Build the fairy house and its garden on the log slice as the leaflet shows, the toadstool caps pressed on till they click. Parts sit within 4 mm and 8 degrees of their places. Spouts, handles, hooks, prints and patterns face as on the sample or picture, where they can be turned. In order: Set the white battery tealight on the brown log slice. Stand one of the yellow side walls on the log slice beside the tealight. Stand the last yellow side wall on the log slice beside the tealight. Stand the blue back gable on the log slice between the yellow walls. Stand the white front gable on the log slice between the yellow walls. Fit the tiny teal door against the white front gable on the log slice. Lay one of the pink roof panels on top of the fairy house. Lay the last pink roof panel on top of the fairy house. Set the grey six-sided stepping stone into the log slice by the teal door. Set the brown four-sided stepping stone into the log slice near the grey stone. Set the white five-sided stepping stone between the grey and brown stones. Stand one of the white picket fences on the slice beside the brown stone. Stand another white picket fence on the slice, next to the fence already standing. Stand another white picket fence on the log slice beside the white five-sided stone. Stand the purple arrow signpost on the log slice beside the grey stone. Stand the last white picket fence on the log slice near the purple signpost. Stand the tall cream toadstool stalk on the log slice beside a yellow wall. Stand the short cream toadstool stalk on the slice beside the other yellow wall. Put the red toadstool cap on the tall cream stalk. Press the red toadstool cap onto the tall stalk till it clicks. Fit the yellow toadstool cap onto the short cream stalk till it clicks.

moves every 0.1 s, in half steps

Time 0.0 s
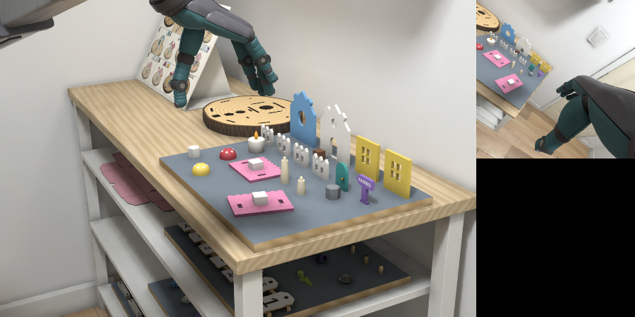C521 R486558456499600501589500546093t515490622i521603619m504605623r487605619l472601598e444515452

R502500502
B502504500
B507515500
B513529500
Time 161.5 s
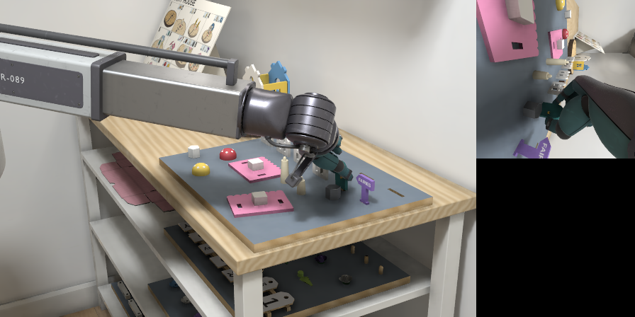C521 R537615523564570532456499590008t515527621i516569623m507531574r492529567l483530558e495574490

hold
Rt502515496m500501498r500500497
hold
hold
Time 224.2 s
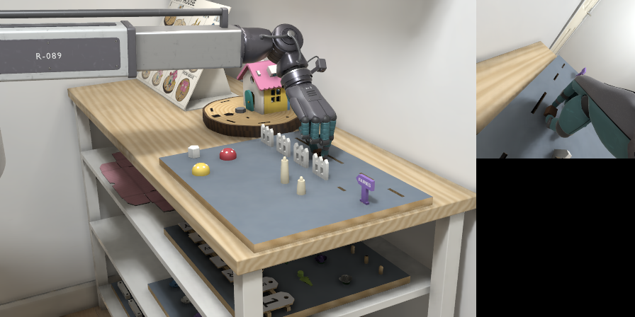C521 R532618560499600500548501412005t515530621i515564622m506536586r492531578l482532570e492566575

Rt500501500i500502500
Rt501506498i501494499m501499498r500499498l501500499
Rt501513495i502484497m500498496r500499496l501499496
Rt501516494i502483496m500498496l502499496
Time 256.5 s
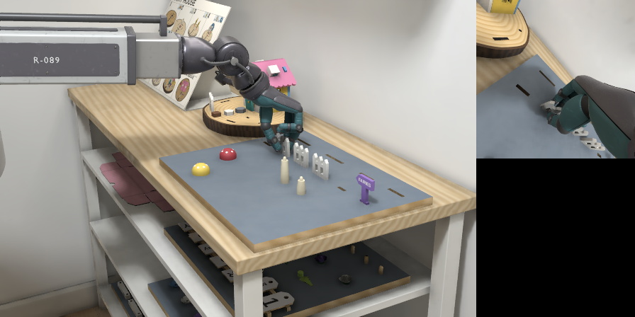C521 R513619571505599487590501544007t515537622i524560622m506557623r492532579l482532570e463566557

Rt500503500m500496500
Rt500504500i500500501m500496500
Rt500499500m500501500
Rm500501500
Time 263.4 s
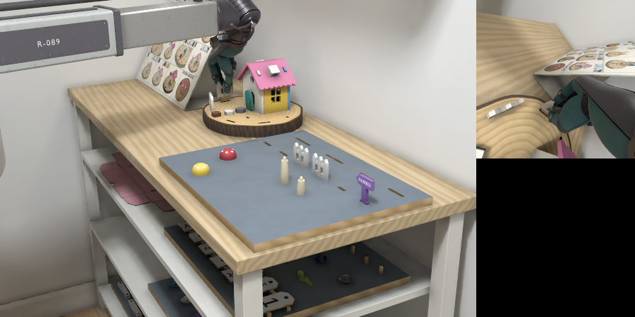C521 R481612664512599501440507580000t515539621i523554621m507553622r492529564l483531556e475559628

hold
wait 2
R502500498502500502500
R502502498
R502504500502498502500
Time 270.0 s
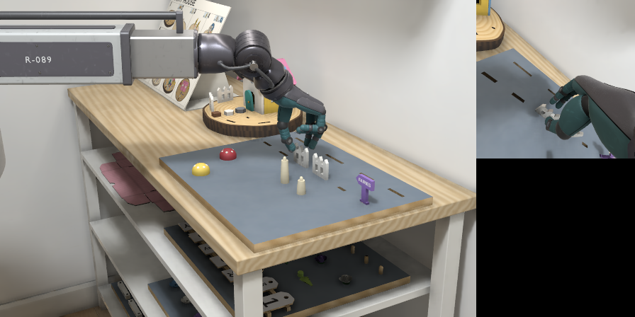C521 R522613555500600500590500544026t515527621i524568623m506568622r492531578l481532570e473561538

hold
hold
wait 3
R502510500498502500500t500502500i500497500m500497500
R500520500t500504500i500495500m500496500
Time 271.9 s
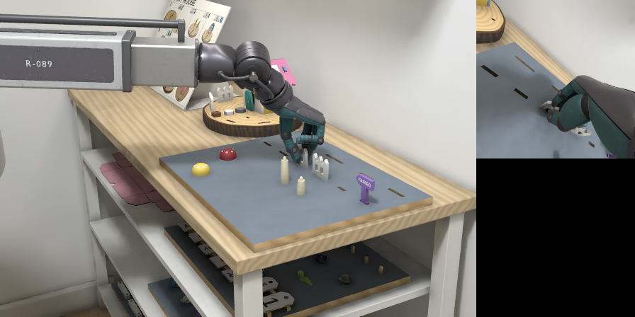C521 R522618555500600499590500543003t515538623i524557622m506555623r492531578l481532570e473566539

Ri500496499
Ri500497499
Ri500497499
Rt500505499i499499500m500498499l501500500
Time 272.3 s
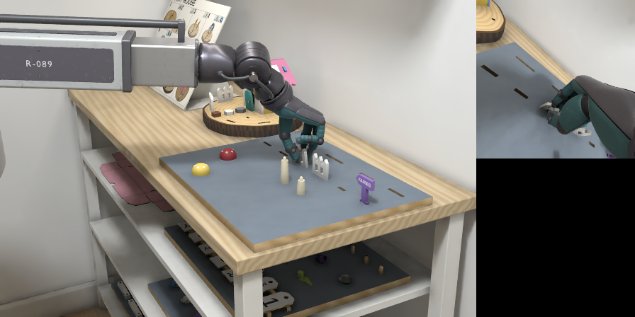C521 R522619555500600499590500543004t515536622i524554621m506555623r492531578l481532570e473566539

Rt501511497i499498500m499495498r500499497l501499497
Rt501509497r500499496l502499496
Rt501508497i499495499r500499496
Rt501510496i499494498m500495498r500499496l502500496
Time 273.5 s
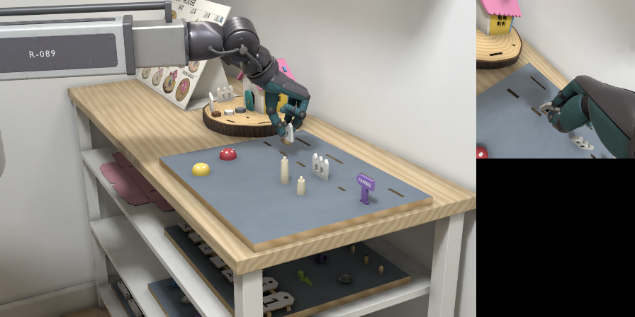C521 R515609567499600499588502548000t515538622i523553621m506554622r492528567l483530558e468558548

R450482593498486502500t503517492i498493497m499492496l500501499
R451486595499484504500r500501498
R451488595499484504500t502517493i498492497r500501498
R451490595501484504500t502516493i498491497r500501498
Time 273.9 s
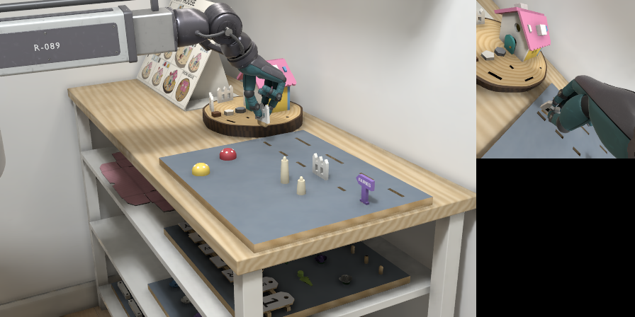C521 R503605588497600496581504558000t515539621i523555621m505553622r492529565l483531556e460554564

R450492593501484504500
R450496593499486504500
R452502592499486504500
R454506590501486504500
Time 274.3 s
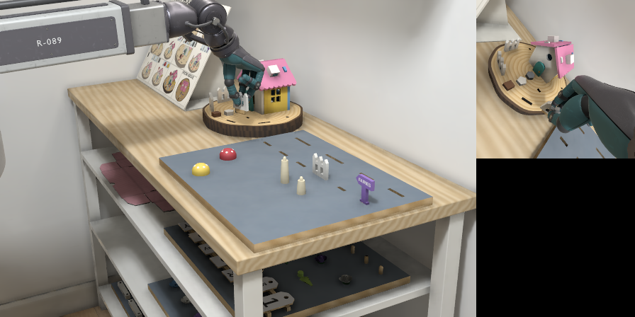C521 R492604609495600495574507567000t515539621i523554621m505553622r492529564l483531556e454553579

R464518570500490502500
R476530547
R490528522502498502500
R497520507
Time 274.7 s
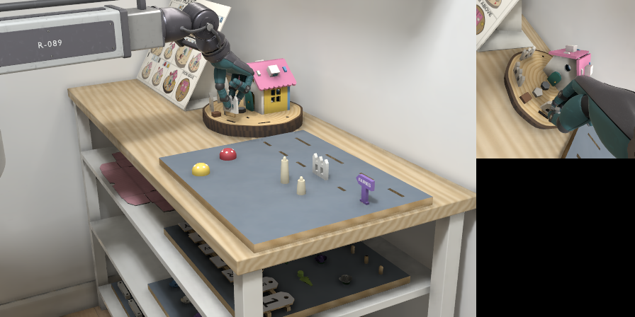C521 R486610620494600494571508570000t515539621i523554621m505553622r492529564l483531556e450557588

R502512500
hold
hold
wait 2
Rt501516494
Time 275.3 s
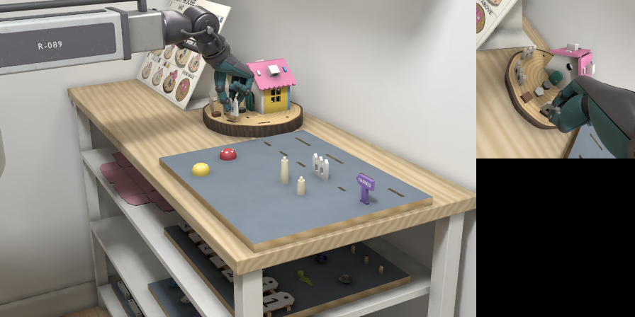C521 R486611620494600495571508570000t515539621i523554621m505553622r492529564l483531556e450558588

R502500498
hold
hold
hold
hold
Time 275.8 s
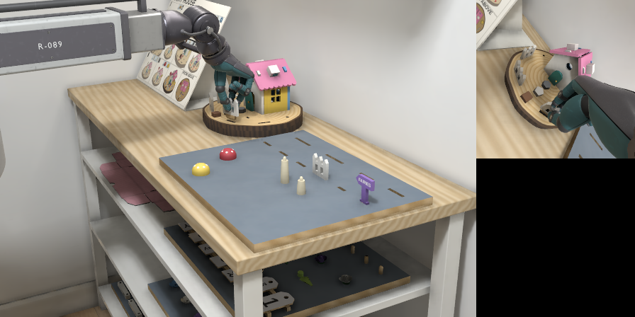C521 R486611620494600495571508570000t514539622i523554621m505553622r492529564l483531556e450558588

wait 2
R502500500498500500500
R502502502494502501500
R500506502
R500506502498502500500
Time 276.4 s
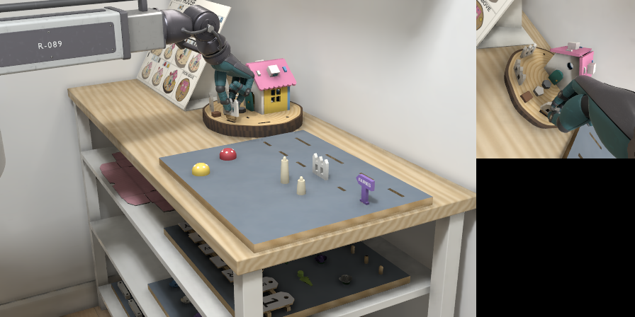C521 R486611620494600492571510569000t514539622i523554621m505553622r492529564l483531556e450558589

R502506500
R502506500
R502506500
R502506500
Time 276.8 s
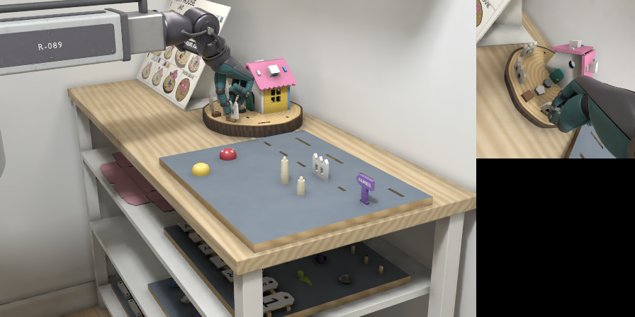C521 R486613620494599492572510569000t514539622i523554621m505553622r492529564l483531556e450559589

R502508500
R502512500
R502514500
R502514498
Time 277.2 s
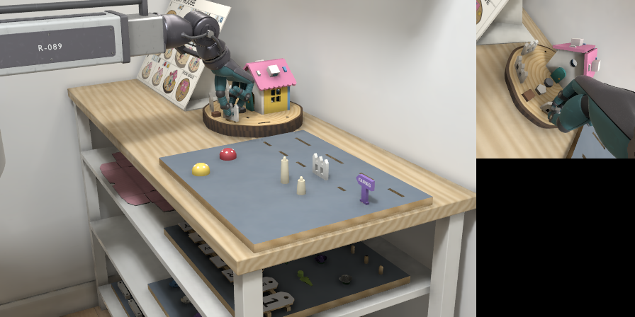C521 R486614620494600492572510569000t514539622i523553621m505553622r492529564l483531556e450560589

R502514498
Rt501517492m500494497
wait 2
R502504500t501511495i499495498m500496498
R502502500t500503500i500499500m500499500r500500499
Rt500499500i500501500m500501500r500499500
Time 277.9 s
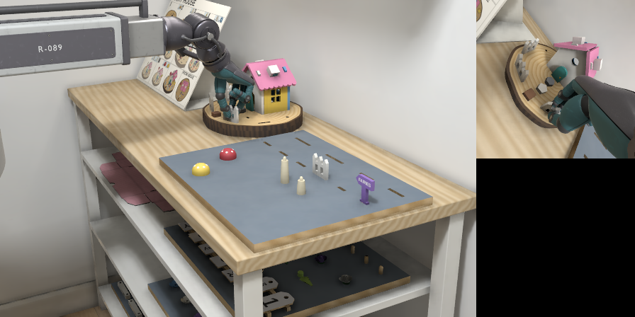C521 R486616620494600492572510569002t514537622i523554621m506554622r492529564l483531556e450561589

R502500500r499500500
Ri500501500m500501499r500501500
R502496500t500500499m500501500r500501500
R502482500t500497500i500503501m500504500
R506466497t501493500i500508502m500509501r500500504l500500505
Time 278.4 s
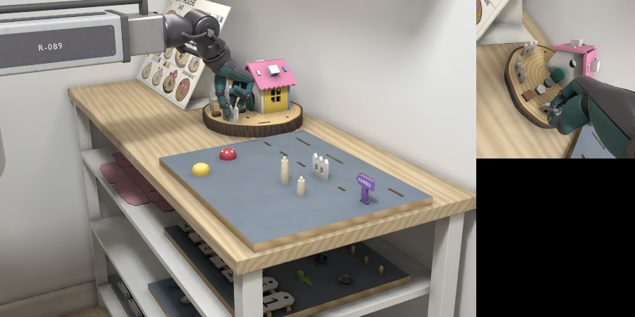C521 R486613620494599492572510569007t514535622i523557622m506557622r492529565l483531557e450560589

R523460479t501489500i500511501m500511500r499501507l499500506
R541462456502502500500t501493500i500509501m500509500
R555474435507504503500i501505500r499502505l500501508
R563484425511506504500r500501506
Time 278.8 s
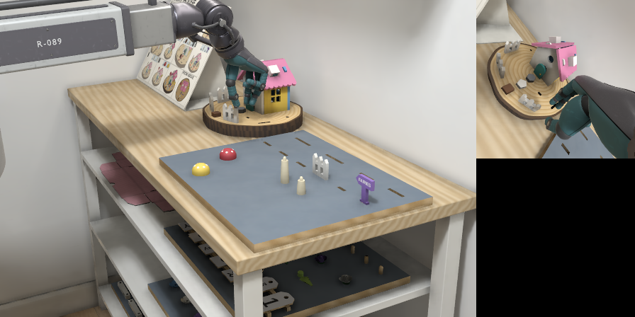C521 R495606610493600496573508568026t515526622i523567623m506568622r491531573l482531565e457554582

R566490418513508504500r500501503l500501504
R566492416513508504500t500501500i500501500r500500502l500501502
R563494415513508506500r500500502l500501502
R559494416513508506500
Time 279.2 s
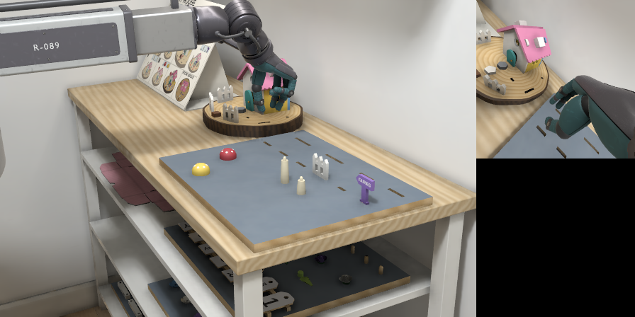C521 R509604592489599507577504564026t515527622i524568623m506568622r492531577l482533568e470553564

R559496414513508506500
R559496412513508506500l500500502
R556498410513508506500
R554498410513508506500
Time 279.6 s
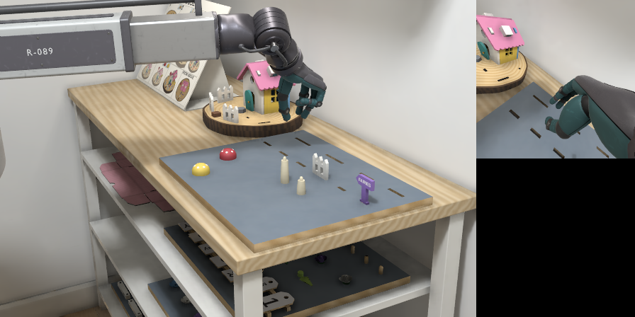C521 R522603572485597519580501560026t515527622i524568623m506568622r492531578l482533570e482554544

R550498411513508506500
R548498410513510506500
R548498408511510506500
R545500406512508508500
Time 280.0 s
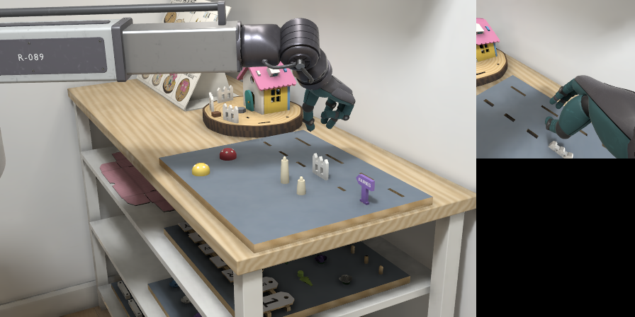C521 R532602552482594530584499554026t515527622i524568623m506568622r492531578l482533570e493556524

R543502404514508508500
R539502405513508506500
R537502405512506508500
R535502404512506508500
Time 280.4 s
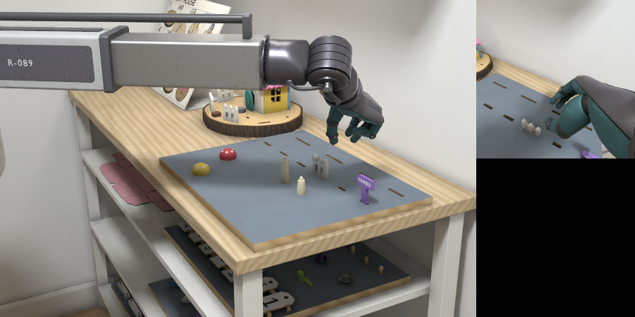C521 R541602531478589540587499549026t515527622i524568623m506568622r492531578l482533570e503558503

R532504400512508508500
R528504401512508508500
R526506401512506508500
R523510408509506506500
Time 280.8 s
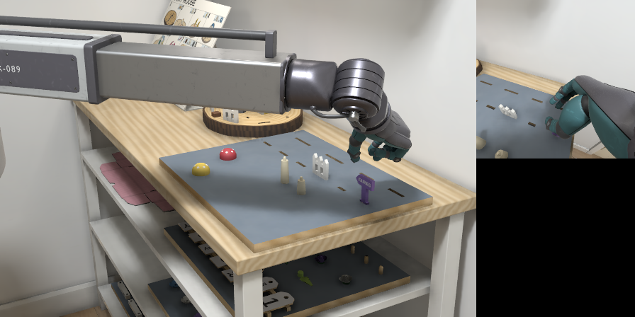C521 R547603509476583550590500544026t515527622i524568623m506568622r492531578l482533570e511561480

R517520430
R508526458
R501522484500500500500
R496514503
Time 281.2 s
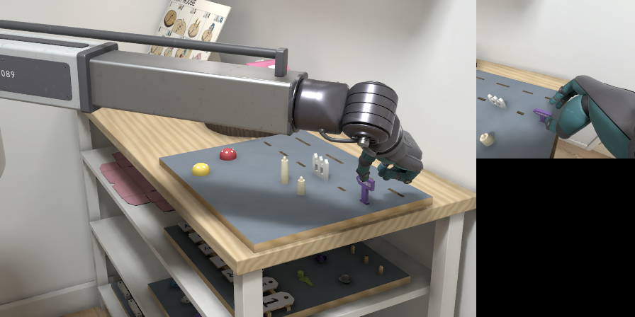C521 R548608501476582551590500544026t515527622i524568623m506568622r492531578l482533570e514566470

R497508507
hold
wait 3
R501500504
hold
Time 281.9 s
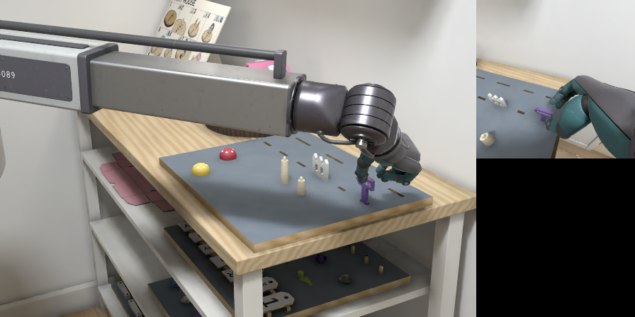C521 R548609502476582551590500544026t515527622i524568623m506568622r492531578l482533570e513567471

R501500504
hold
hold
hold
R497508507t500503500i500496500m501498500
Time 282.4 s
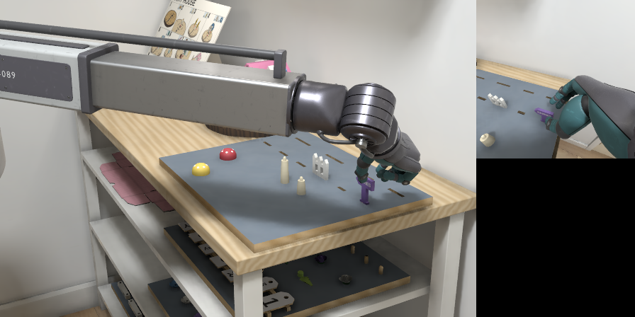C521 R548609502476582551590500544026t515527622i524568623m506568622r492531578l482533570e513567471

R494516513t500505500i500494500m501496501
R494518513i500494499
R496516511498500502500t500504500i500494499m500496500
R498510509t500504500m500494500
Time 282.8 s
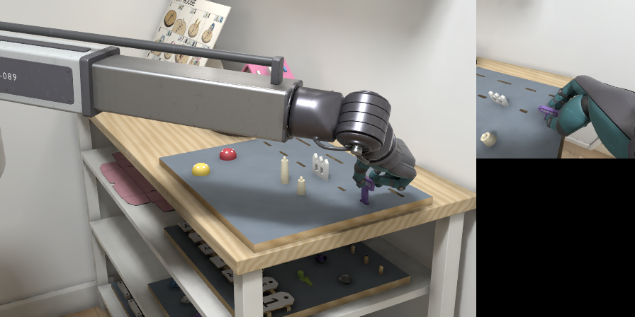C521 R547612504475582551590500544015t515532622i524561622m507564623r492531578l482533570e512570473

R499506506500500500500t500504500i500498500m500494500
Rt500504500i500499500m500495500
Rt500504500i500498500m500494500
Rt500504500i500496499m500494500
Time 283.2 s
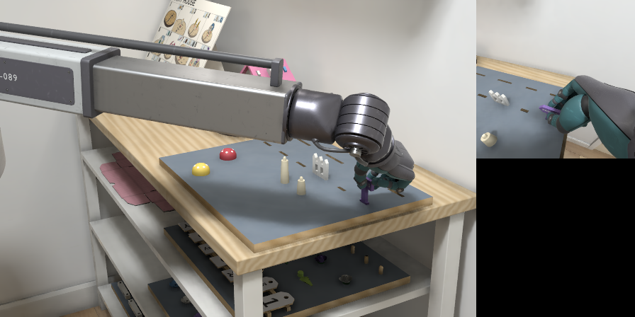C521 R546613505475582551590500544006t515537622i524559622m507557623r492531578l482533570e512571474

Rt500504500i500495499m500494500
Rt500499500i500496499m499500499
Rt500503499i499500500m499497498
Rt501510496i499498499m499493497r500500498l501500499
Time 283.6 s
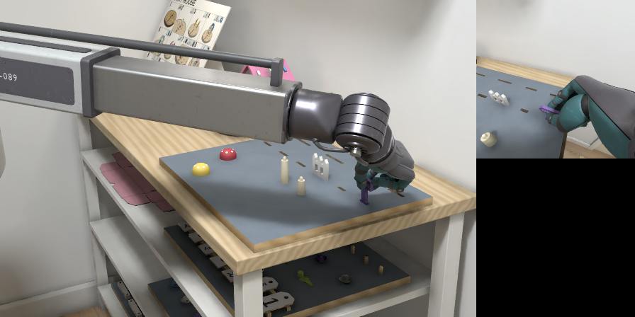C521 R546613505475582551590500544004t515536623i524555621m506555624r492531578l482533570e512571474

Rt502517493i499495498m499490496r500499496l501499496
Rt502520492i499492498m499489495
Rt502519492r500499496l501499496
Rt502518492r500499496l501500496
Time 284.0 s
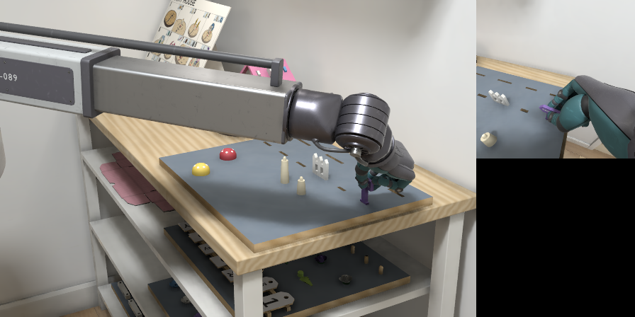C521 R546613505475582551590500544001t515539622i524555621m506554624r492530575l483531566e512571474

Rm500489494r500499496l501500496
Rr500499496l501500496
Rm499489495r500499496l501500496
R500498502i498494498r500499496l501500496
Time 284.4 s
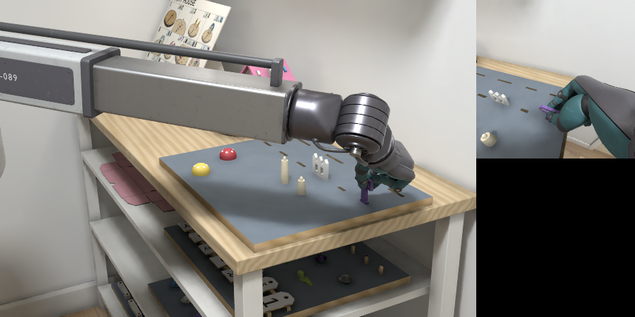C521 R546613505475582551590500544001t516538622i524554621m508554623r492529570l484531560e512571474

R500484502r500499496l500500497
R495468507r500500496
R478466533
R459472561r500500497
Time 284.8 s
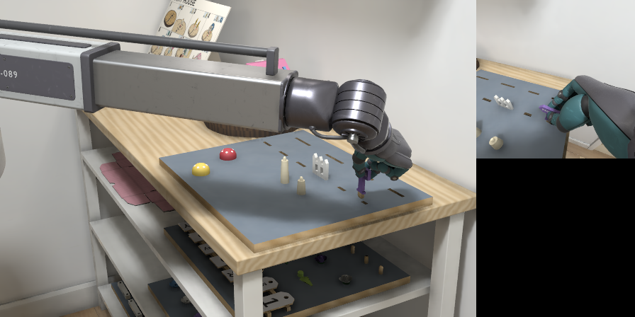C521 R545609506475582551590500543001t515538622i523555621m507554624r492528566l483531557e509566477

R447478577500498500500
R443482584502496500500
R443484588
R446488590502498500500
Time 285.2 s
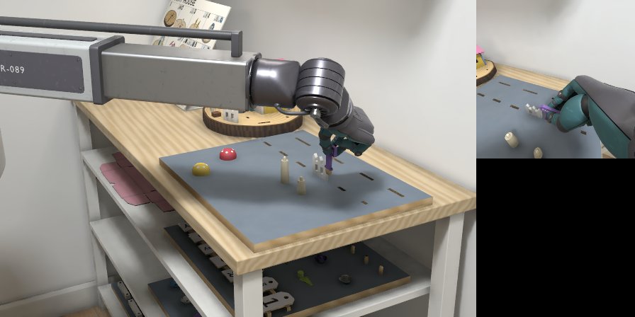C521 R532603526475582551589500545001t515538622i523555621m507554624r492528565l483531557e497562492

R448490589502496500500
R448490591
R452492592502498500500
R453492594502496498500
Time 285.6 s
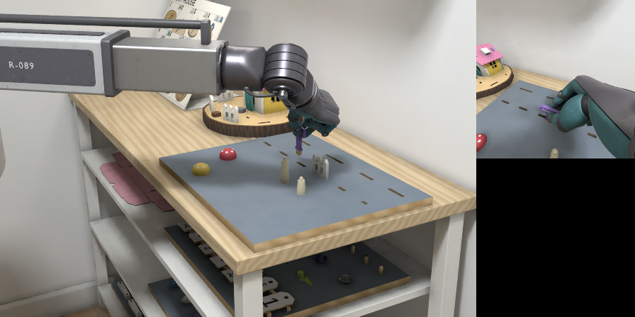C521 R521601543474582551589499546001t515538622i523555621m507554624r492528565l483531557e485561509

R457492594
R459494595502498500500
R461496597502496500500
R464496598
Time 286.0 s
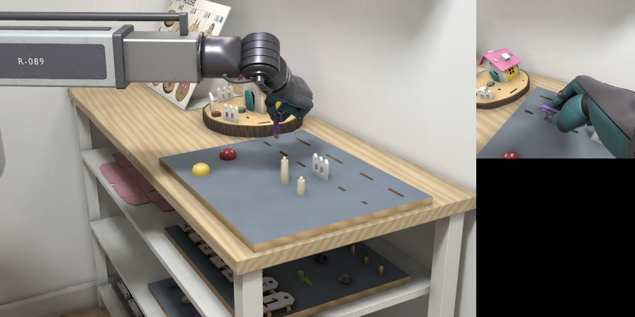C521 R511600564474582551588498548001t515538622i523555621m507554624r492528565l483531557e476560527

R468496600502498500500
R472496599502498500500
R474498599502498498500
R476498600504496497500
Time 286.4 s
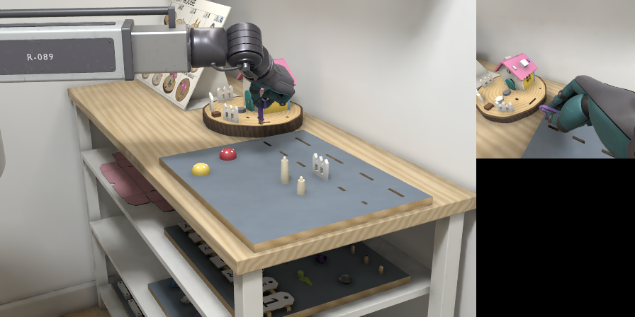C521 R504599586474582550587497550001t515538622i523555621m507554624r492528565l483531557e469560545

R481500603t500518492i499494498r500501498
R485502603502498500500
R485504603502498500500
R486508598
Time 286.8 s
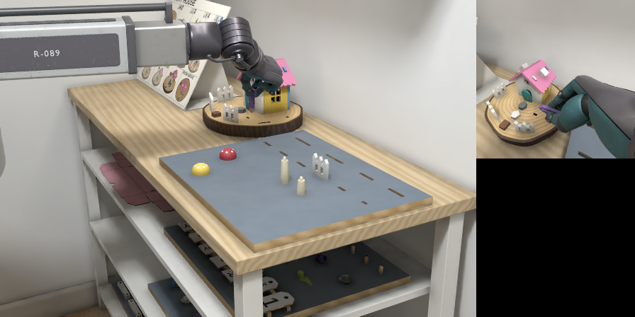C521 R499599612473582551585495552001t515538622i524554621m507554624r492529564l483531557e466560563

R490518577
R495528550
R501526524
R501518506
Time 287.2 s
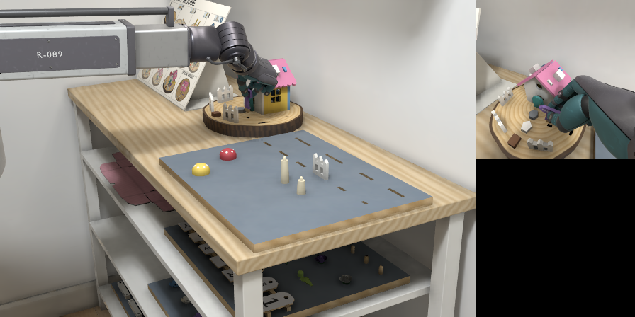C521 R497604624473582551585495552001t515538622i524554621m507554624r492529564l483531557e465564573

R502510498
R502504498
hold
hold
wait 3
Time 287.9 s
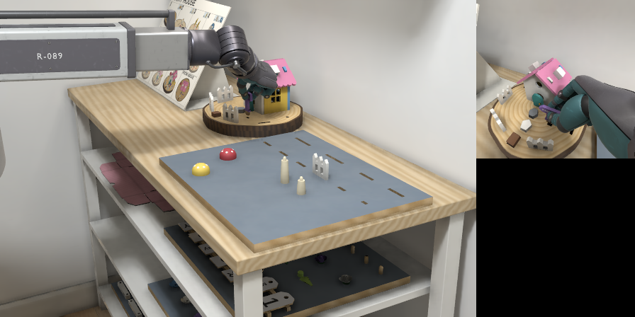C521 R497606624473582551585495552001t515538622i524554621m507554624r492529564l483531557e465566573

R504500497
hold
hold
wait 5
R502504500499502504500
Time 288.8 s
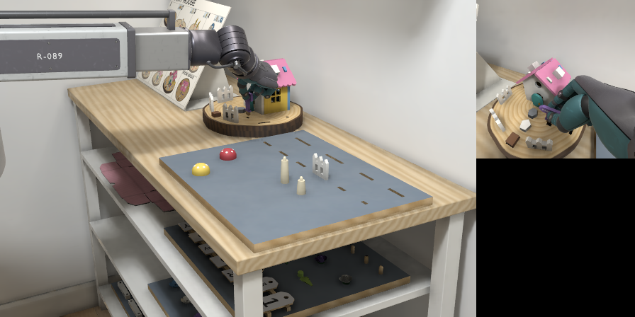C521 R497606624473582551585495552001t515538622i524554621m507554624r492529564l483531557e465566573

R502506500497504507500
R502506500
R500506500
R500506500
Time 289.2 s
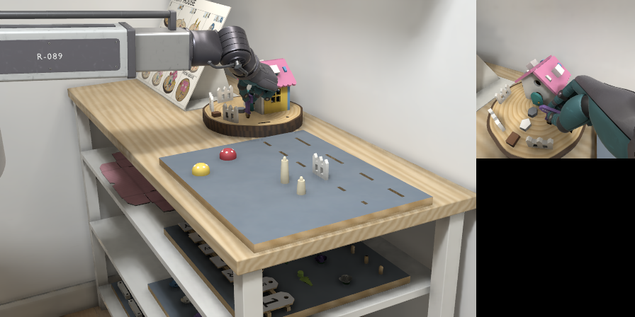C521 R497607624472582551586498551001t515538622i524554621m507554624r492529564l483531557e466566573

R502506500
R502506500
R502510500
R502512500
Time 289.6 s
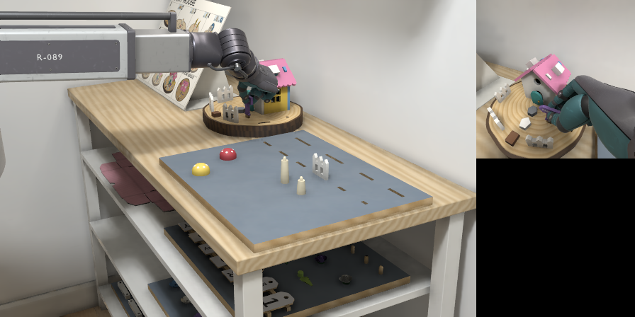C521 R497608624472582551586498551001t515538622i524554621m507554624r492529564l483531557e466567573

R502514500
R500514502
R500514502
hold
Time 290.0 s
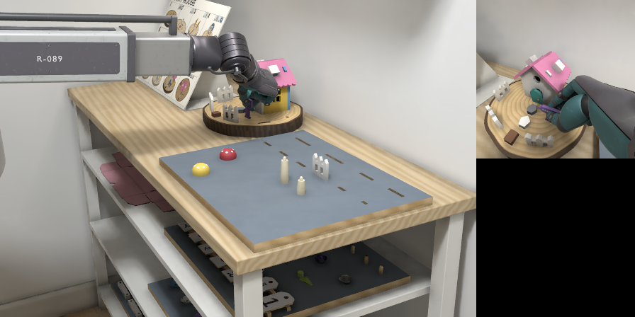C521 R497610624472582551586498551001t515538622i524555621m507554624r492529564l483531557e466569573

R502500500
hold
hold
hold
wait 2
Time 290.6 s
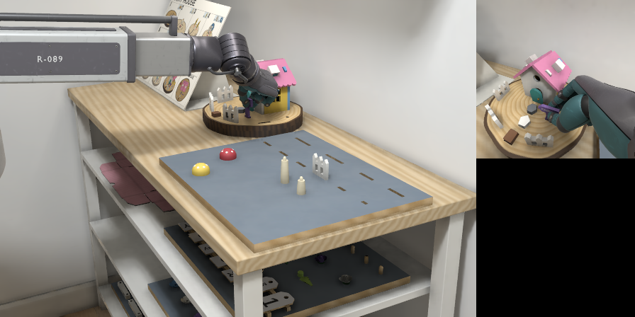C521 R497610624472582551586498551001t514538622i524554621m507554624r492529564l483531557e466569573

Rt502515494i499496499m498491495
R500500500t501506498i500499499m499496498r500500499
Rt500499500i500501500m501500500r500500501
R502498500m501501500r499500500
R502496500i500501500r500500499
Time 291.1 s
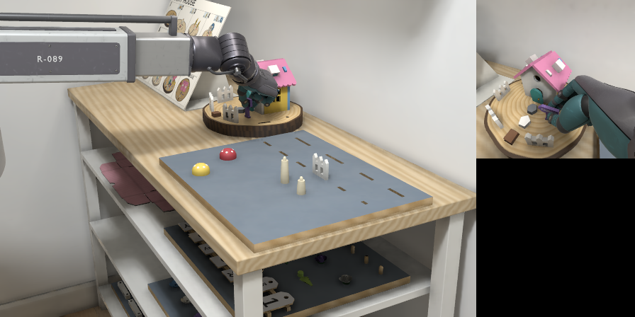C521 R497610624472582551586498551004t514536622i524556621m507555624r492529565l483531557e466569573

R502496498t500500499m500501499r500500499
R504488491t500498500i500503501m500503500
R509476484t500494499i500506501m500507499r500500503l500500502
R512458477t500495500l500500508
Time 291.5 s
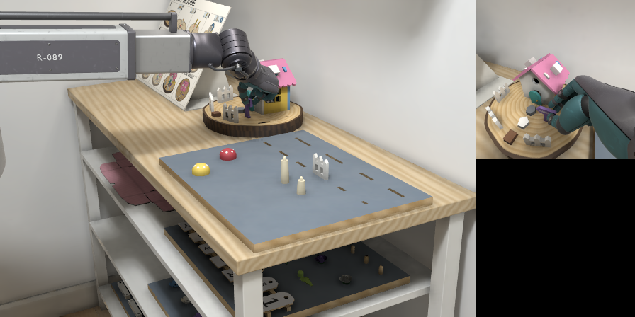C521 R498607622472582551586498551010t514534622i524559622m507559623r492529565l483531557e466566572

R513446473t501498500m499504500r499501509l500500505
R511454473t501501500m499501500l499501508
R508470480r499502506l499501505
R504484489r500502504l500501506
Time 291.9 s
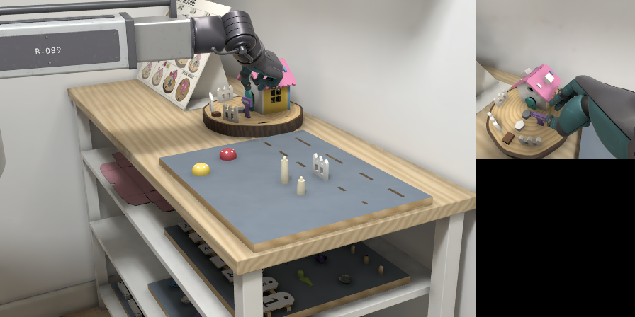C521 R500597617472582550586498551015t515532622i524562623m506562623r492530575l482532566e468558568

Rr500501503l500501502
R502500500l500501502
Rl500500502
R504500497t500498500i500502500m500502500
R507494482t500495500i500506500m500506500
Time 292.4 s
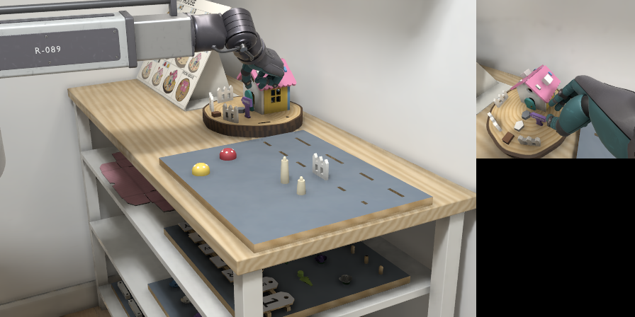C521 R501597617472582551586498551015t515532622i524563623m506563623r492531578l482532570e468557567

R513486463498500498500i500505500l500500501
R523488441491502496500
R530496423484502493500
R533502414480502492500i500501500
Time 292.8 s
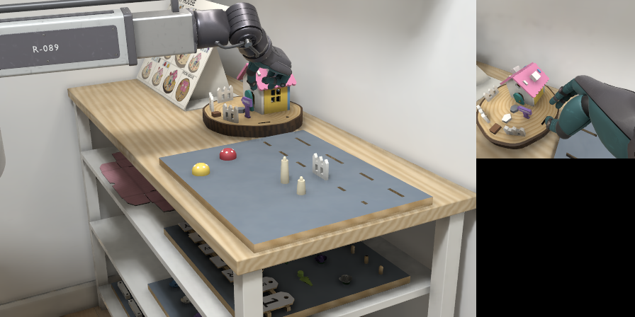C521 R504595606474584547587498550025t515528622i524567623m506568623r492531578l482532570e471554559

R534504412478502492500
R534508410478504492500
R532510411478504490500
R532512412478502490500
